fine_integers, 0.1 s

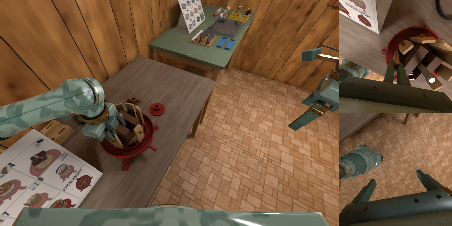R 365 -371 323, 1 1 -100, 70 -71 0, 110. L 356 213 188, 0 1 -100, 98 -20 0, 9. Base. Camera 126 1 629, 60 1 -80, 1 -100 0
36516,-37103,32310,-29022,-11958,-183,11000,35569,21286,18764,-24254,-19872,-121,868,0,0,0

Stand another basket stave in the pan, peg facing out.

36500,-37092,32313,-29023,-11957,-182,11000,35529,21282,18424,-24244,-19873,-105,0,-1,2,1
